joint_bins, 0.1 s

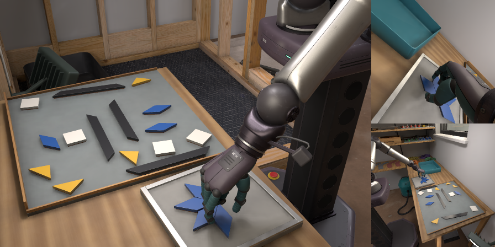R joints -79 64 -44 95 52 10 7, 491 367 46, 1 -1 -100, 99 11 1, 28, tips 14 17 124, 15 76 126, 6 43 74, -10 41 65, -22 40 59. Torso joints 692. Base. Camera 794 858 650, -34 -75 -57, -91 41 0

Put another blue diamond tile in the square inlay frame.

145 113 147 137 121 114 111 74 128 128 128 128 128 128 128 128 128 128 128 128 128 128 128 128 128 128 128
